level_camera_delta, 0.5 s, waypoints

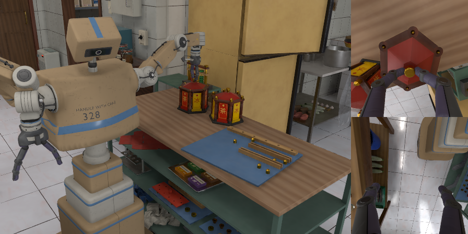R -448 601 995, 0 100 0, 74 0 68, 126, tips 0 -74 146, 0 74 147. L 123 595 2061, -1 100 0, -32 0 95, 17, tips 0 17 145, 0 -16 145. Base. Camera 790, 0 38 92, 100 -1 0

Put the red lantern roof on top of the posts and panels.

R499500499500500500500 L500511499500500500485t500479490i500530484 B500500500
